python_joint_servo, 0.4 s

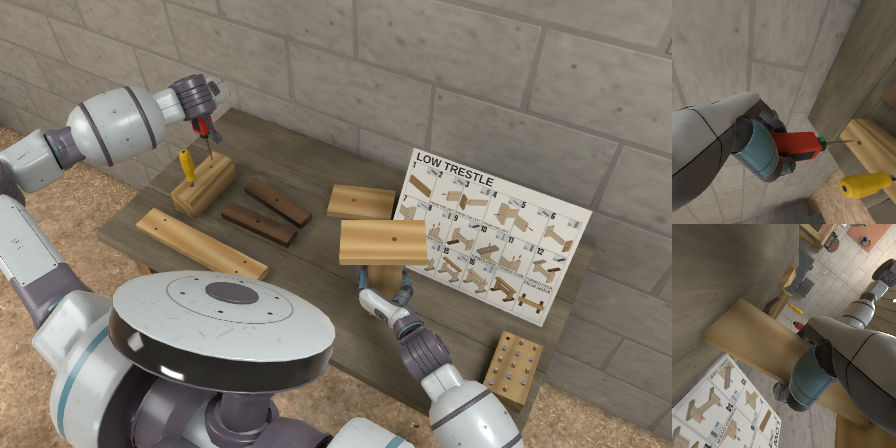R joints 51 41 -49 128 18 -18 -65, 635 44 126, 95 30 -1, -30 95 -2, 24, tips 21 28 150, 29 80 151, 6 66 152. L joints 148 78 -117 105 42 -70 18, 737 649 280, 3 71 -71, -100 4 0, 35, tips 22 -30 153, 29 -85 155, 6 -85 154. Torso joints 409. Base. Camera -73 -300 1222, 53 36 -77, 51 -86 -4
right.servo_j([0.883, 0.719, -0.864, 2.240, 0.309, -0.307, -1.134])
right.gripper.move(0.024)
right.move_thumb(0.021, 0.028, 0.150)
right.move_index(0.029, 0.080, 0.151)
right.move_middle(0.006, 0.066, 0.152)
left.servo_j([2.575, 1.359, -2.045, 1.836, 0.731, -1.226, 0.321])
left.gripper.move(0.035)
left.move_thumb(0.022, -0.030, 0.153)
left.move_index(0.029, -0.085, 0.155)
left.move_middle(0.006, -0.085, 0.154)
torso.move(0.409)
base.move(0.000, 0.000, 0.000)

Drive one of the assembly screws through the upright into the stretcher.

right.servo_j([0.882, 0.718, -0.863, 2.241, 0.306, -0.309, -1.135])
right.gripper.move(0.010)
right.move_thumb(0.025, 0.071, 0.135)
right.move_index(0.029, 0.065, 0.147)
right.move_middle(0.006, 0.057, 0.148)
left.servo_j([2.556, 1.330, -1.968, 1.982, 0.765, -1.257, 0.302])
left.gripper.move(0.020)
left.move_thumb(0.028, -0.080, 0.131)
left.move_index(0.029, -0.051, 0.142)
left.move_middle(0.007, -0.068, 0.147)
